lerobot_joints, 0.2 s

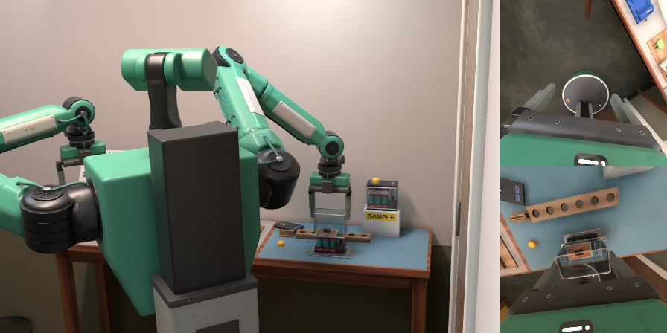R joints 124 1 118 123 71 50 112, 334 -555 122, -1 0 -100, -65 -76 0, 92. L joints 103 36 -82 117 -74 99 -97, 463 108 279, 0 0 -100, 0 -100 0, 110. Torso joints 529. Camera -1248 378 806, 88 -38 -28, -41 -91 -5
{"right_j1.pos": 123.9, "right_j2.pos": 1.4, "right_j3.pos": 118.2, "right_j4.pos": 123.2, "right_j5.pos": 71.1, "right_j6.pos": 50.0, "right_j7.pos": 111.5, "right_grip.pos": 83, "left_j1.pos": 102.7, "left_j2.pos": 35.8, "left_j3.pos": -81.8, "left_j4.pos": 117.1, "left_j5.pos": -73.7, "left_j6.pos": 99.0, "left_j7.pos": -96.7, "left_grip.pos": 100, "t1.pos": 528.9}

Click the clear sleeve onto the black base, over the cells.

{"right_j1.pos": 122.6, "right_j2.pos": 2.8, "right_j3.pos": 120.1, "right_j4.pos": 122.8, "right_j5.pos": 73.4, "right_j6.pos": 48.4, "right_j7.pos": 110.1, "right_grip.pos": 74, "left_j1.pos": 102.6, "left_j2.pos": 35.8, "left_j3.pos": -81.9, "left_j4.pos": 117.1, "left_j5.pos": -73.7, "left_j6.pos": 99.0, "left_j7.pos": -96.7, "left_grip.pos": 100, "t1.pos": 529.5}
